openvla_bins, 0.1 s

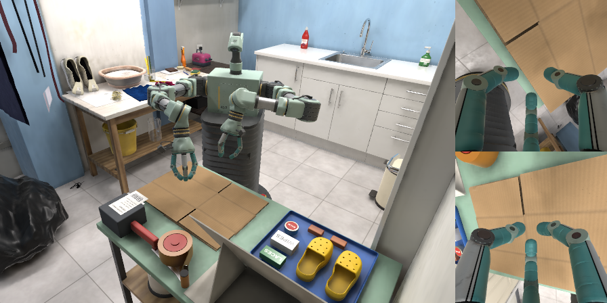R -159 94 1105, 7 99 10, -19 -9 98, 20, tips 0 -18 147, 15 9 146, -15 9 146. L -11 10 1244, -27 95 18, -56 0 -83, 40, tips 0 28 147, 24 -14 146, -24 -14 146. Base. Camera 1544, 1 -87 -50

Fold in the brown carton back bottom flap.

128 128 128 128 128 128 35 128 128 128 128 128 128 128 128 128 128 128 128 128 128 128 72 128 128 128 128 128 128 128 128 128 127 136 125
